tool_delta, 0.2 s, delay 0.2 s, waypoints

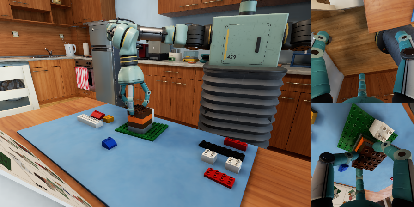R -72 205 585, 10 99 -6, 87 -12 -47, 47, tips 0 -18 141, 37 11 145, -36 11 146. L 526 40 289, 0 100 0, -94 0 34, 142, tips 0 82 147, 71 -41 147, -71 -41 147. Base. Camera 1050, 0 31 95, 100 0 0

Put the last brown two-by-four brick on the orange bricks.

R500500504500500500485t500506497i462492485m538493485 L500500500500500500500 B500500501
